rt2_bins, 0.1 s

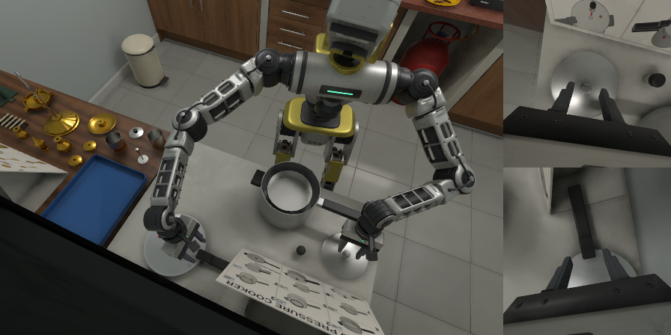R 565 -354 82, 8 33 -94, 97 -23 0, 56. L 480 125 57, 27 -6 -96, -23 -97 0, 47. Base. Camera 743 -163 941, -50 -7 -86, -17 99 2

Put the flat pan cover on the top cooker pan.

0 128 128 128 128 128 128 125 128 128 123 128 128 128 146 128 128 128
